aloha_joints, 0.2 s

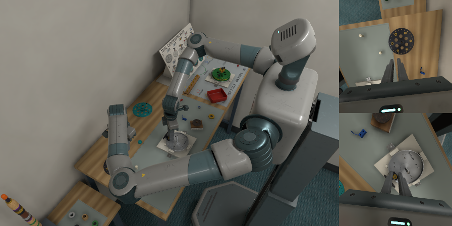R joints 87 10 -117 104 -101 64 -127, 494 17 36, 0 0 -100, -70 72 0, 19. L joints 67 39 -73 95 72 -93 -37, 631 236 108, 0 0 -100, 100 0 0, 13. Torso joints 834. Base. Camera 85 754 1139, 33 -59 -73, -87 -49 -1
[1.162, 0.679, -1.268, 1.656, 1.258, -1.631, -0.648, 0.10, 1.515, 0.176, -2.049, 1.815, -1.760, 1.111, -2.214, 0.15, 0.834, 0.000, 0.000, 0.000]

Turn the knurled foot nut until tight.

[1.162, 0.679, -1.268, 1.655, 1.258, -1.631, -0.649, 0.10, 1.514, 0.177, -2.048, 1.813, -1.758, 1.113, -2.201, 0.00, 0.834, 0.000, 0.000, 0.000]
